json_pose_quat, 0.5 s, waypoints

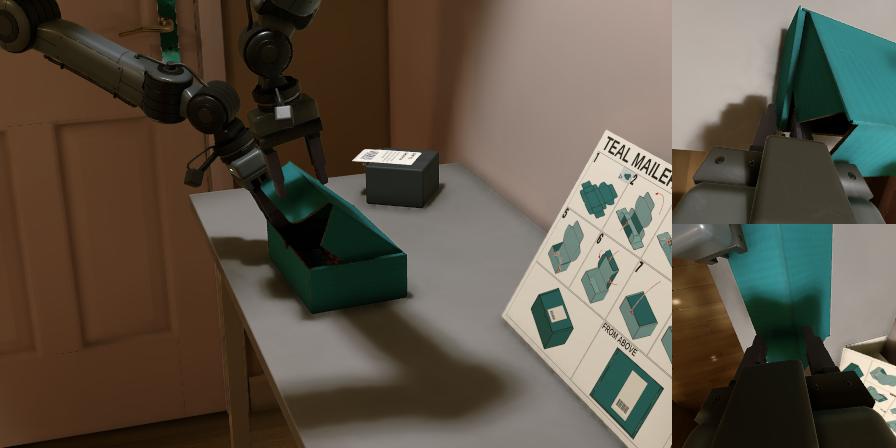R 340 -52 175, 21 0 -98, 98 1 21, 54. L 333 85 70, 41 -14 -90, 1 -99 16, 24. Base. Camera -63 -1580 706, 27 90 -36, 95 -30 -4
{"right": {"position": [0.340, -0.052, 0.175], "rotation": [0.073, 0.699, 0.708, 0.073], "gripper": 0.054}, "left": {"position": [0.333, 0.085, 0.070], "rotation": [0.078, 0.975, 0.021, 0.208], "gripper": 0.024}, "base": [0.000, 0.000, 0.000]}

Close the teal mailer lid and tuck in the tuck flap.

{"right": {"position": [0.341, -0.053, 0.169], "rotation": [0.073, 0.699, 0.708, 0.074]}, "left": {"position": [0.330, 0.087, 0.086], "rotation": [0.077, 0.975, 0.022, 0.206]}}
